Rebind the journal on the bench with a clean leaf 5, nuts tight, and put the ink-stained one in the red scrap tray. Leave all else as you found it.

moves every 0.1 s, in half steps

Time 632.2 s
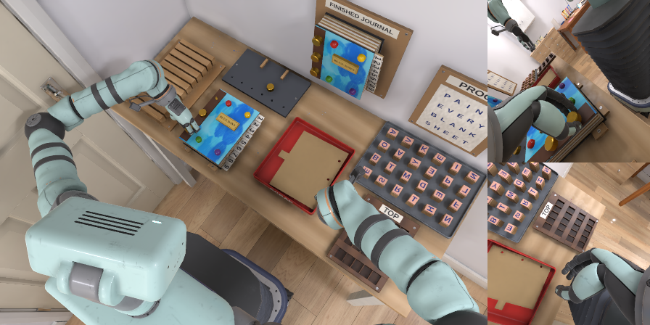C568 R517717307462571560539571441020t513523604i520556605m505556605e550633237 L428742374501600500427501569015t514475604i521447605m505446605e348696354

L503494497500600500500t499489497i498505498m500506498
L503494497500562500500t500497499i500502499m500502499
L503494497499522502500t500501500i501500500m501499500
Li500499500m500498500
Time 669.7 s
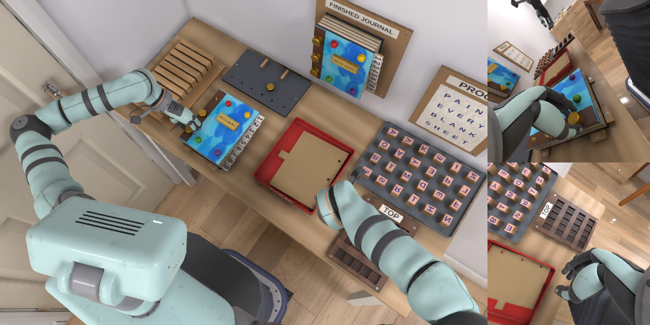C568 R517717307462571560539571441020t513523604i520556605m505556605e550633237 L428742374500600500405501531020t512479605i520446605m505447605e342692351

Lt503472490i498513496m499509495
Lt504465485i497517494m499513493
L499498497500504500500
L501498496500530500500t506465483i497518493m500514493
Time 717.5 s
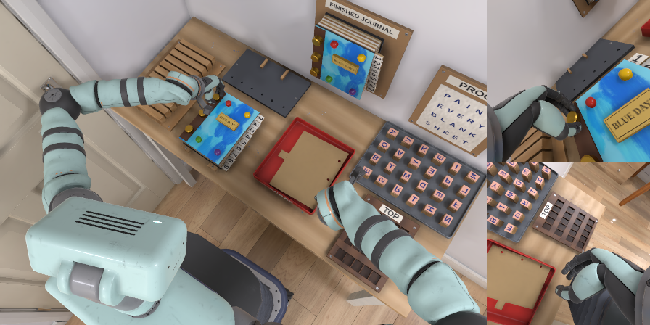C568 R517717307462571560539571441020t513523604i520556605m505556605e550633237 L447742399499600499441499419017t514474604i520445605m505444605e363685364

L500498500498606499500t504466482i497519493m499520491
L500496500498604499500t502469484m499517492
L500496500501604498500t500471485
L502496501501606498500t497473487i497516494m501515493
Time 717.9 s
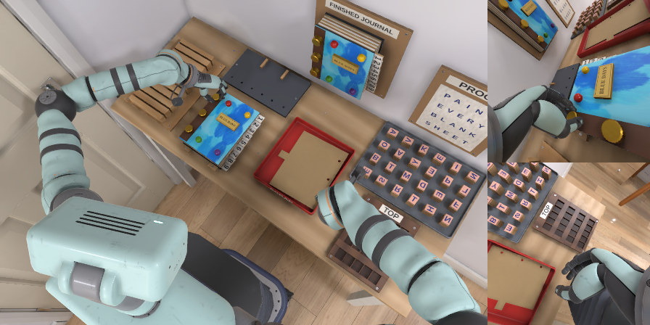C568 R517717307462571560539571441020t513523604i520556605m505556605e550633237 L447743399499600500401499485011t521471603i520447605m502448604e360685363

L502494501499608497500t493478490i498514495m502512495
L501494498498608499500t491481492i498512496m503510496
L501496498500610500500t489484494i499510497m502509497
L501496496500610500500t488487495i499508497m502507497
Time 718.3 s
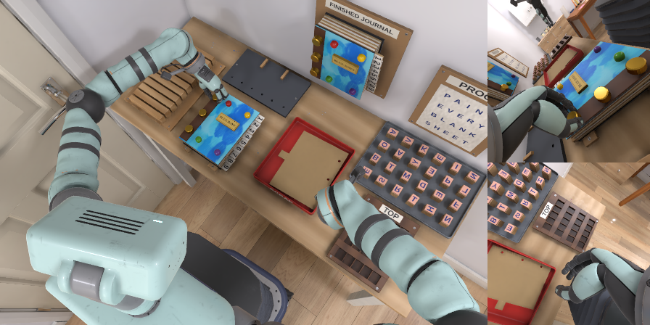C568 R517717307462571560539571441020t513523604i520556605m505556605e550633237 L447742399500600500422500563013t520473603i520447605m504447605e375692366

L501494496500610500500t493491497i499507498m501506497
L501494496499580502500t495495499i499503499m500503499
L503494499499536502500t500501500i500499501m499500500
Lt499502500i500497500m499499500
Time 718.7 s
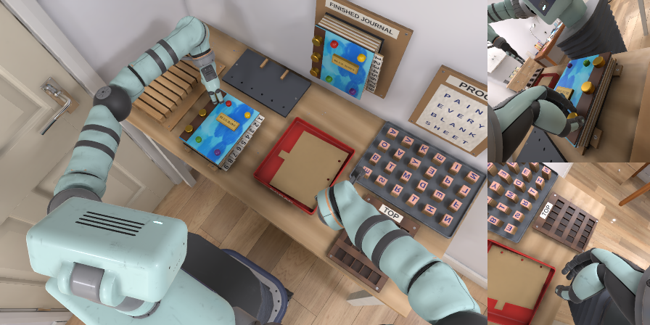C568 R517717307462571560539571441020t513523604i520556605m505556605e550633237 L447742399500600500458501591013t523473603i520446605m504446605e393692367

Lt498503500i500497500m500498500
Lt498502500i500497500m500498500
Lt498503500i500496500m500496500
Lt498503500m500497500
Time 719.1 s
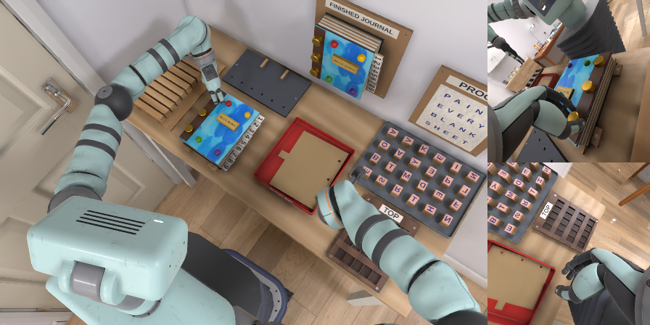C568 R517717307462571560539571441020t513523604i520556605m505556605e550633237 L447742399500600500458500591021t521476603i520442605m504443605e393692367

Li500499500
L499498496502486501500
L499498497502446501500
L496498499500408500500t501500500
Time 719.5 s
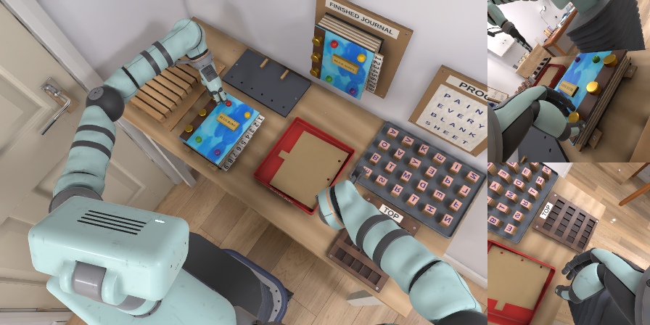C568 R517717307462571560539571441020t513523604i520556605m505556605e550633237 L448742399499600500435499576024t520478603i520442605m504442605e387693367

L496498499501394498500
L497498497501406498500t500500501
L499496496499446497500t496501501i500499500
L501496498499482497500t495501501m501500500
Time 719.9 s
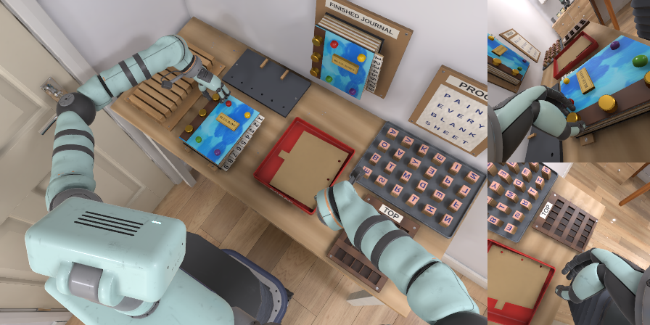C568 R517717307462571560539571441020t513523604i520556605m505556605e550633237 L447742399500600500405500531025t519479604i520442605m504441605e369693365

hold
Lt495498500i500503500m501504500
Lt496496500i500504500m501505500
Lt497498500i500504500m500505500
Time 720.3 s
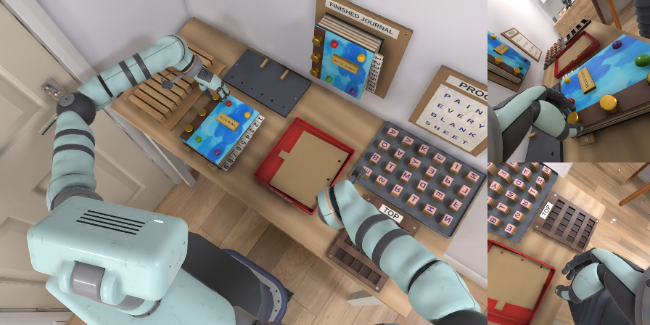C568 R517717307462571560539571441020t513523604i520556605m505556605e550633237 L447742399500600499405500531021t514478605i520444605m505445605e369693364

Lt498501500i500504500m500505500
Li500504500m500501500
Li500505500
Lt500488497i499504498m500506497
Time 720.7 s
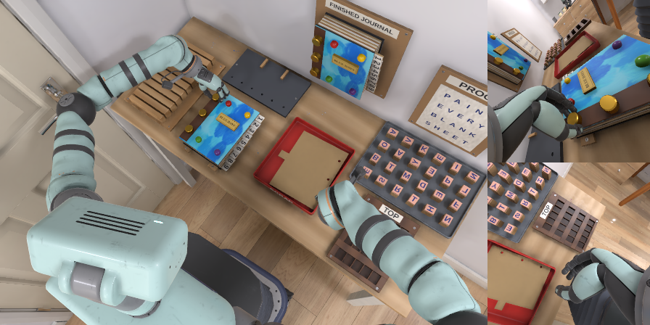C568 R517717307462571560539571441020t513523604i520556605m505556605e550633237 L448742399500600499405500531020t513480605i520447605m505446606e369693364

Lt503471489i498512495m499514493
Lt503467486i497514494m499516492
hold
L501496498500510500500i497515494m500516492
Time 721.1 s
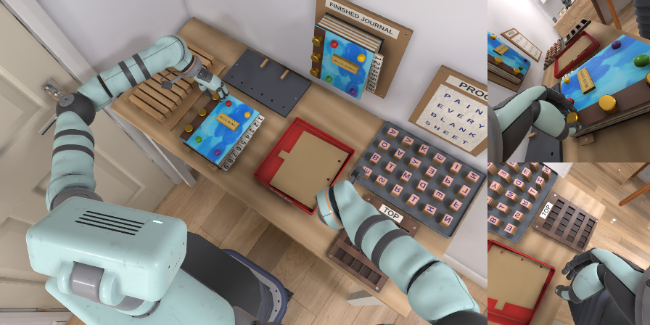C568 R517717307462571560539571441020t513523604i520556605m505556605e550633237 L447743399500600499405500532015t514475604i519448605m505447605e369693364

L501498498500536500500t504466483i497517493m499519491
L500498500500560500500t504464481i498518492m498520490
L501498498502570501500t501466483i498517493m497518491
L499498497502572501500t499469485i498515494m496517492
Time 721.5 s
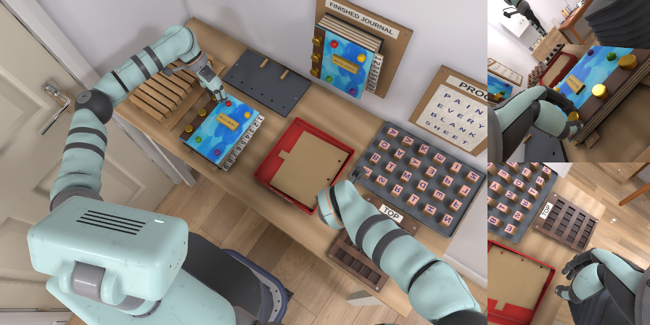C568 R517717307462571560539571441020t513523604i520556605m505556605e550633237 L448743399500600500428500570015t517476604i521448605m509447605e379694366

L497498497500574500500t498467484
L499498497501564503500t499465482i497516493m496518490
L499498497501536503500i497517493
Lt498467483
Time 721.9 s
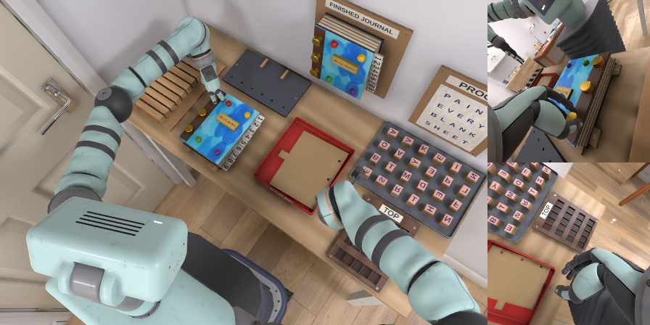C568 R517717307462571560539571441020t513523604i520556605m505556605e550633237 L447743399500600500458500591011t518474603i520448605m500450604e393693367

Lt498467482i497518492m504516492
Lt498466482
Lt498476490i499513495m502512494
Lt498493498i501503499m494506497
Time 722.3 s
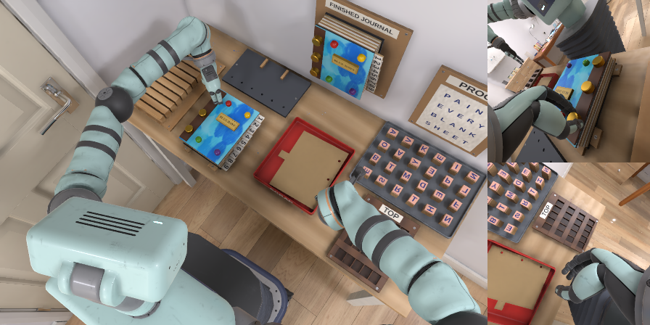C568 R517717307462571560539571441020t513523604i520556605m505556605e550633237 L447743399500600500458500591014t518475604i519448605m505448605e393693367

Lt499499500i501499500m492502499
Lt500500499i500498500m496500499
Lt500501499i500498500m498499499
Lt500501499i500498500m499498499
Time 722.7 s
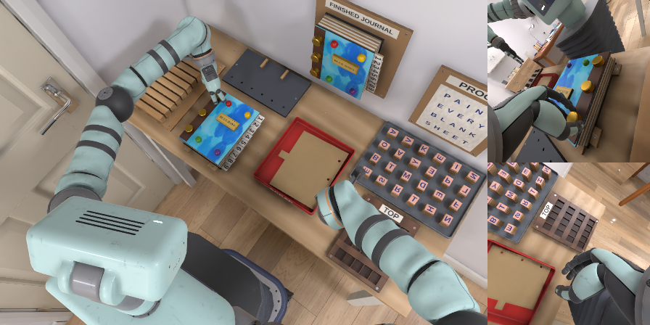C568 R517717307462571560539571441020t513523604i520556605m505556605e550633237 L447743399500600500458500591017t518477603i520446605m499448604e394693367

Lt498504500i500496500m500496500
Li500495500
L499498497500486500500
L499498497500446500500e441502500
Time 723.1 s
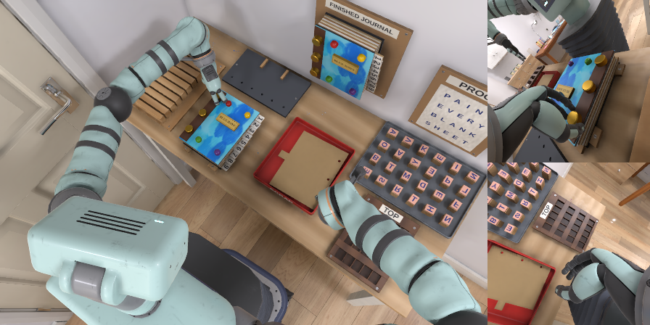C568 R517717307462571560539571441020t513523604i520556605m505556605e550633237 L448743399499600500449500586025t516480604i520441605m499444604e392693367

L499496496500408500500t500499500
L497494497500392500500t499500501i500500501m502499501
L496494499501404498500t498500501m503498501
L499494497501446496500t497500500m504498501
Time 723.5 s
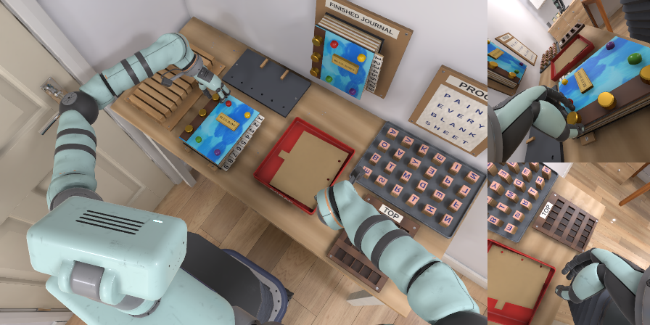C568 R517717307462571560539571441020t513523604i520556605m505556605e550633237 L447742399499600500406499534026t515480604i520441605m502443605e371693365

Lt497500500m503498501
Lm503498500
Lt499497500i500504500m502503500
Lt500496500i500506500m501505500
